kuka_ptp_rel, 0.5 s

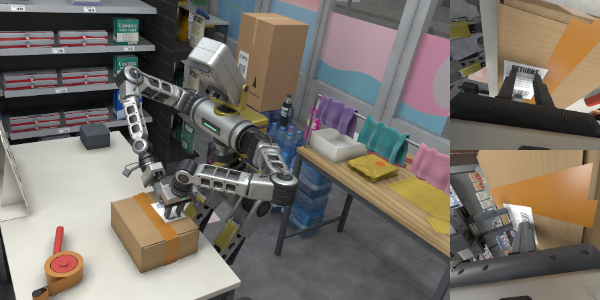R joints 117 13 -132 111 -126 -5 -40, 382 108 119, 6 80 -60, -4 -60 -80, 0. L joints 98 62 -97 116 -74 75 -42, 389 191 120, -2 -32 -95, 100 -7 0, 33. Torso joints 329. Base. Camera 1025 1114 956, -59 -66 -46, -78 62 12

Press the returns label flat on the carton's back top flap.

R: PTP_REL {A1 -0.70, A2 -0.50, A3 0.50, A4 -0.53, A5 0.11, A6 0.51, A7 -0.14}
L: PTP_REL {A1 0.61, A2 -0.09, A3 0.63, A4 0.02, A5 0.79, A6 0.67, A7 0.38}
L: GRIP(35.6)
